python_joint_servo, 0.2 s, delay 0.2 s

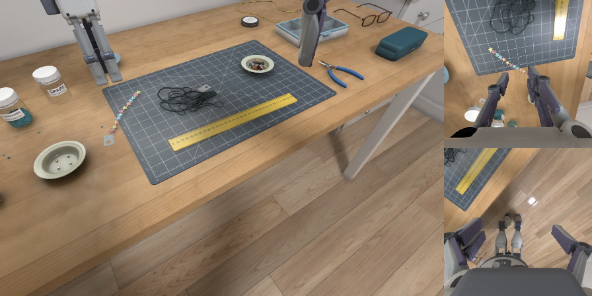R joints 150 25 90 92 123 103 -109, 381 -82 243, 0 0 -100, 0 -100 0, 120. L joints 146 42 56 69 121 91 -34, 495 314 117, -9 -7 -99, -80 -59 12, 37. Torso joints 362. Camera 149 16 363, 63 14 -77, 21 -98 0
right.servo_j([2.622, 0.437, 1.567, 1.604, 2.149, 1.797, -1.909])
right.gripper.move(0.120)
left.servo_j([2.544, 0.735, 0.986, 1.207, 2.109, 1.597, -0.588])
left.gripper.move(0.037)
torso.move(0.362)

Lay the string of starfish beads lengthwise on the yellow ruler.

right.servo_j([2.622, 0.437, 1.567, 1.603, 2.149, 1.797, -1.910])
left.servo_j([2.485, 0.699, 0.947, 1.084, 2.171, 1.517, -0.191])
left.gripper.move(0.025)
